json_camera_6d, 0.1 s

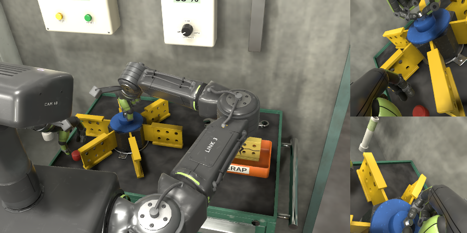R -148 -1 1146, 6 78 62, -37 -56 74, 5, tips 17 32 106, 18 61 108, 7 44 67, -10 41 60, -22 40 54. L -306 87 1128, 6 78 62, -41 59 -70, 43, tips 15 -18 125, 24 -76 125, 6 -76 125, -10 -40 66, -21 -39 59. Base. Camera 1762, -6 -79 -62
{"right": {"position": [-0.148, -0.001, 1.146], "rotation": [-0.927, 0.269, -0.260, -0.370, -0.558, 0.743], "gripper": 0.005, "thumb": [0.017, 0.032, 0.106], "index": [0.018, 0.061, 0.108], "middle": [0.007, 0.044, 0.067], "ring": [-0.010, 0.041, 0.060], "little": [-0.022, 0.040, 0.054]}, "left": {"position": [-0.306, 0.087, 1.128], "rotation": [0.912, 0.209, -0.354, -0.407, 0.587, -0.700], "gripper": 0.043, "thumb": [0.015, -0.018, 0.125], "index": [0.024, -0.076, 0.125], "middle": [0.006, -0.076, 0.125], "ring": [-0.010, -0.040, 0.066], "little": [-0.021, -0.039, 0.059]}, "base": [0.000, 0.000, 0.000]}

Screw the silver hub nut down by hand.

{"right": {"position": [-0.148, 0.000, 1.146], "rotation": [-0.996, 0.004, 0.086, 0.065, -0.620, 0.782], "gripper": 0.003, "thumb": [0.017, 0.034, 0.106], "index": [0.018, 0.057, 0.106], "middle": [0.007, 0.044, 0.068], "ring": [-0.010, 0.042, 0.060], "little": [-0.022, 0.041, 0.054]}, "left": {"position": [-0.306, 0.087, 1.128], "rotation": [0.912, 0.210, -0.354, -0.407, 0.587, -0.700], "gripper": 0.043, "thumb": [0.015, -0.017, 0.124], "index": [0.024, -0.076, 0.125], "middle": [0.007, -0.075, 0.125], "ring": [-0.010, -0.040, 0.066], "little": [-0.021, -0.039, 0.059]}, "base": [0.000, 0.000, 0.000]}
